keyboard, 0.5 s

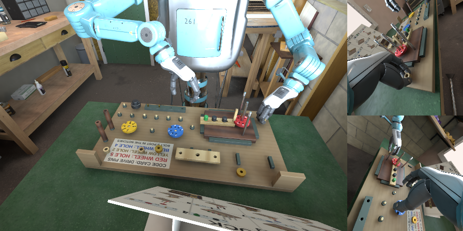R 25 356 510, 0 100 0, 84 0 -55, 63, tips 15 8 125, 24 86 125, 6 86 125. L 342 471 499, -5 100 -3, 85 6 53, 9, tips 15 -36 123, 24 -60 125, 5 -60 124. Base. Camera 1306, -2 66 75, 100 3 0

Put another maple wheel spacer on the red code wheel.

L> a4 r65 s2 q1 x9 thumb -1 4 2 middle 1 0 1
